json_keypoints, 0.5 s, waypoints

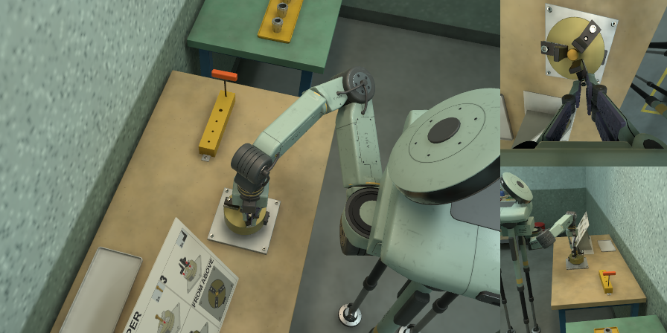R 513 12 136, 0 0 -100, -98 -21 0, 8. Base. Camera 349 616 1351, 14 -52 -84, -96 -29 1
{"arm": {"points": [513.2, 11.5, 255.7, 527.2, 14.7, 135.7, 499.4, 8.8, 135.6]}, "base": [0.0, 0.0, 0.000]}

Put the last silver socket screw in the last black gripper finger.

{"arm": {"points": [513.9, 12.0, 245.9, 523.8, 14.4, 125.9, 504.3, 10.2, 125.9]}, "base": [-0.2, -0.1, 0.000]}
